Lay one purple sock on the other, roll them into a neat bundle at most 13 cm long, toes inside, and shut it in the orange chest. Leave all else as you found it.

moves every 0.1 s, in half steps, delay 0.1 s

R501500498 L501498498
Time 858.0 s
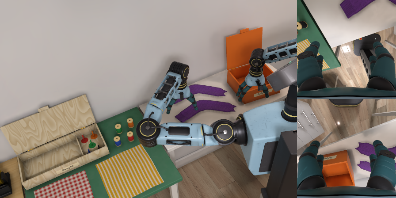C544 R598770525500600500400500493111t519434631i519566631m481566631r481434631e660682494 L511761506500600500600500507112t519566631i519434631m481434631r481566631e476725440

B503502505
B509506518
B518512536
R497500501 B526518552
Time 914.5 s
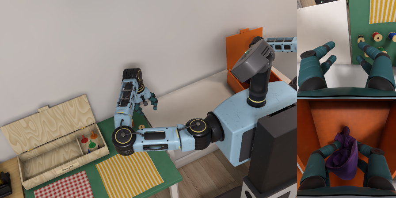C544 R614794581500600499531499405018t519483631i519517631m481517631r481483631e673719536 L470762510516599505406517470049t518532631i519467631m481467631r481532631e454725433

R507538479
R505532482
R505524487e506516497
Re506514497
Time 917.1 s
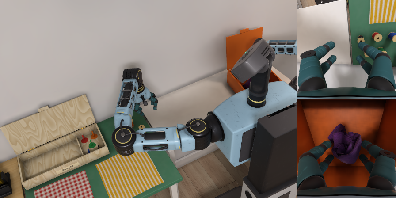C544 R615790577500600499531500405064t519460631i519540631m481539631r481460631e676721533 L470762510516599505406517470049t518532631i519467631m481467631r481532631e454725433

R500384500
R501392498
R501410498e496474498
R501442498
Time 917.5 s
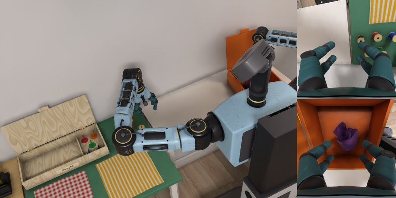C544 R615773577500600500531500405064t519460631i519540631m481540631r481460631e677718532 L470762510516599505406517470049t518532631i519467631m481467631r481532631e454725433

R501468498
hold
hold
hold
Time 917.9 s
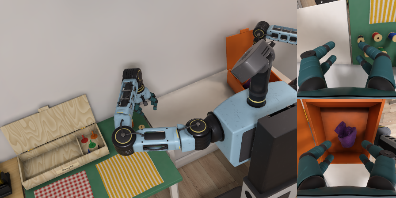C544 R615769577500600499531499405064t519460631i519540631m481540631r481460631e677716532 L470762510516599505406517470049t518532631i519467631m481467631r481532631e454725433

hold
B496500500
B485498500
B469496500
B454494500
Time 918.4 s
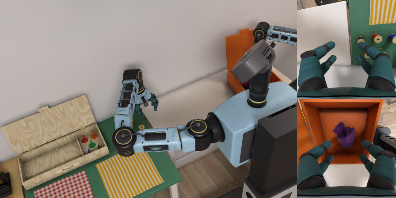C544 R616769575501600499531499405064t519460631i519540631m481540631r481460631e678716530 L471763508517598505406517469049t518532631i519467631m481467631r481532631e455725431

B445493501
B442493501
B446494501
B455495500
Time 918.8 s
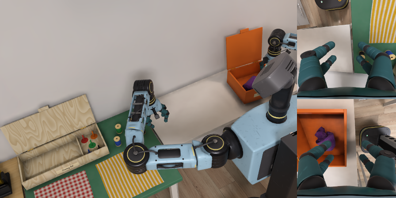C544 R630768552500600500531500405064t519460631i519540631m481540631r481460631e691716508 L485762484516599506406517469049t518532631i519467631m481467631r481532631e468725408

B470496500
B487498500
hold
hold
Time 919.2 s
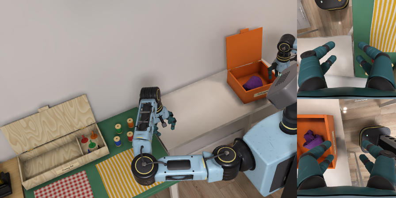C544 R633768545500600500531500405064t519460631i519540631m481540631r481460631e695716501 L489762478516599506406517469049t518532631i519467631m481467631r481532631e472725401

hold
hold
hold
hold
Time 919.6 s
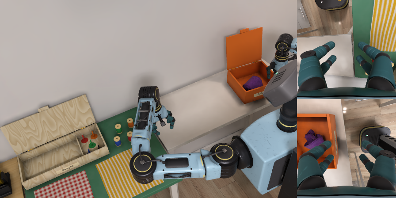C544 R633769546500600499531499405064t519460631i519540631m481540631r481460631e695716501 L488762478516599505406517469049t518532631i519467631m481467631r481532631e472725401

hold
hold
R500478500510500503500t500511500i500489500m500489500r500511500
R501452498521500507500t500508499i500487499m500487499r500513499 L502498496
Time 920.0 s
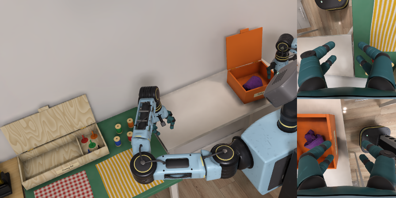C544 R633768546500600500531500405059t519462631i519538631m481538631r481462631e695716501 L488763479516599505406517469049t518532631i519467631m481467631r481532631e472725401

R500418500537500511500t500503500i500496500m500496500r500504500
R500396504549502515500t500502500i500498500m500498500r500502500
R495382513554502518500t500515497i500481495m500481495r500519495
R488380525556502519500t500504500i500497500m500498500r500502500
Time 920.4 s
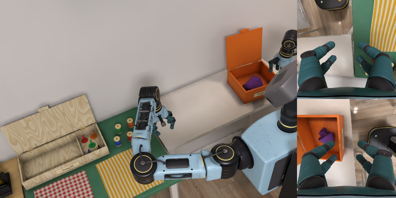C544 R632754548493597523530524408040t519472630i519528630m481527630r481473630e700716495 L488762478516599505406517469049t518532631i519467631m481467631r481532631e472725401

R477392549550500516500t500509498i500486497m500487497r500513497
R466408570542500514500t500495502i500507502m500507502r500493502
R458432589531500510500e464462528
R452450599521500507500m500508502
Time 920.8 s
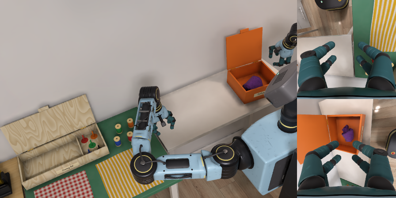C544 R628738558485588545527548416035t519473631i519525630m481525630r481475630e699714496 L488762478516599505406517469049t518532631i519467631m481467631r481532631e472725401

R449464605516500504500t500498500
R448470606512500502500
R450472607511502504500
R450472607511502504500
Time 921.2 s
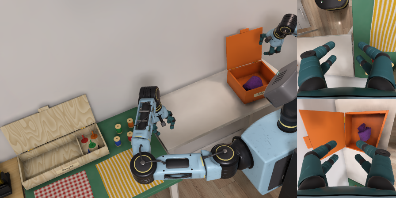C544 R620732575484584551526554420041t519471631i519529631m481528631r481472631e689707503 L488762478516599505406517469049t518532631i519467631m481467631r481532631e472725401

R450474607511500504500
R448476606511500504500e410476539
R449480605511500504500
R454484600512500502500
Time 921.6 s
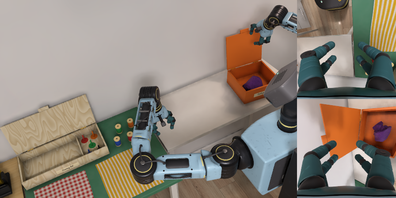C544 R612729590482582555525558422041t519471631i519529631m481528631r481472631e679704508 L488762478516599505406517469049t518532631i519467631m481467631r481532631e472725401

R462496589
R472506576
R480512557
R487512541
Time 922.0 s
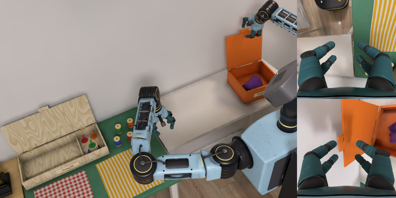C544 R606728604482579558524561424041t519471631i519529631m481528631r481472631e665703513 L488762478516599505406517469049t518532631i519467631m481467631r481532631e472725401

R494510524
hold
hold
hold
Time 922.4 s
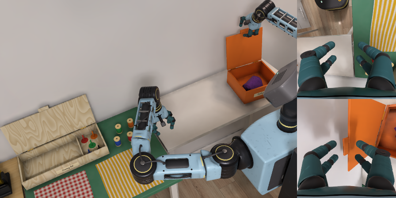C544 R605729608482579559524561425041t519471631i519529631m481528631r481472631e659704515 L488762478516599505406517469049t518532631i519467631m481467631r481532631e472725401

hold
R500506500
R501514503
R501522503
R501526503
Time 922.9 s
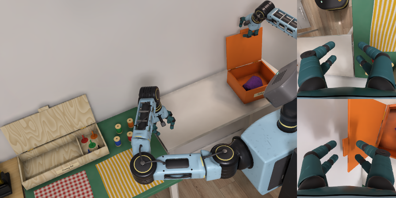C544 R605731609482579559524561425041t519471631i519529631m481528631r481472631e658705515 L488762478516599505406517469049t518532631i519467631m481467631r481532631e472725401

R501528503
R502528501
R503528499
R502526496
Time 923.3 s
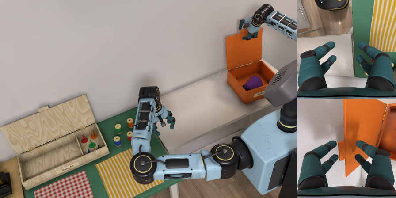C544 R605736609482579559524561425041t519471631i519529631m481528631r481472631e659707516 L488762478516599505406517469049t518532631i519467631m481467631r481532631e472725401

R503522495
R503516495
R502510496
hold
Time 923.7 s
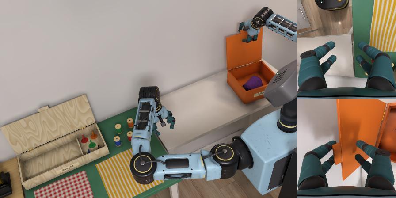C544 R605739609482579559524561425041t519471631i519529631m481528631r481471631e661708516 L488762478516599505406517469049t518532631i519467631m481467631r481532631e472725401

hold
R502500496
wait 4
R502496501t500505500i500495500m500495500r500505500
R501496503
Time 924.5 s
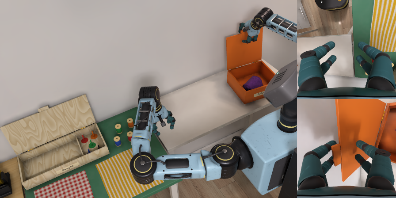C544 R605739609482579559524561425041t519471631i519529631m481528631r481471631e661708516 L488762478516599505406517469049t518532631i519467631m481467631r481532631e472725401

R500494504t500505500i500495500m500495500r500505500
R500494504t500505500i500495500m500495500r500505500
R501492498t500506499i500491498m500491498r500509498
R504492489t500518493i500473489m500473489r500527489
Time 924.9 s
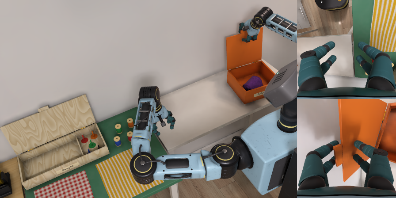C544 R604739610482579558524561425030t519477631i519523631m481523631r481477631e659708516 L488762478516599505406517469049t518532631i519467631m481467631r481532631e472725401

R507492479t500505499i500492498m500492498r500508498
R511492472t500510497i500484494m500484494r500516494
R512492466t500510497i500481492m500481492r500517493
R514492458t500505498i500488495m500488495r500510496
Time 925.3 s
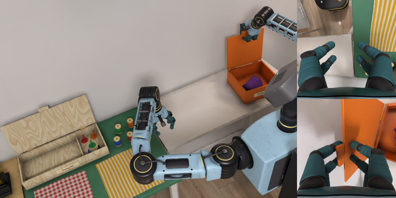C544 R605738607482579558524561424011t519487629i519514629m481514629r481487629e663707515 L488762478516599505406517469049t518532631i519467631m481467631r481532631e472725401

R518494446t500499500i500494498m500494498r500504499
R522496435t500497501i500498499m500498499r500499500
R526498423t500496502i500502501m500501501r500497501
R527504419t500496501i500504501m500503501r500496501
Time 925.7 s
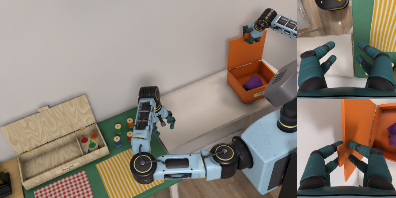C544 R608737599482579559524561425009t519486629i519512628m481512628r481488629e673707512 L488762479516598505406517469049t518532631i519467631m481467631r481532631e472725401

R527512417t500494502i500509503m500509503r500492503e567504470
R527520419t500496501m500507502
R519516440i500505502
Rr500498500
